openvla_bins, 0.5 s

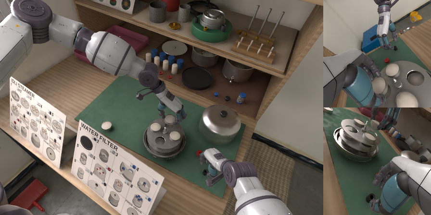R 209 278 885, -4 63 77, -19 -77 62, 38, tips 21 29 153, 34 87 154, 9 87 155. L 42 52 940, -3 62 78, -93 -30 21, 46, tips 21 -24 153, 34 -90 155, 9 -90 154. Base. Camera 926, 3 -63 -77

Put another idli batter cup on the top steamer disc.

128 128 128 128 128 128 83 128 128 128 128 128 128 128 128 128 129 135 139 128 128 128 66 128 128 128 128 128 128 128 128 128 128 128 128
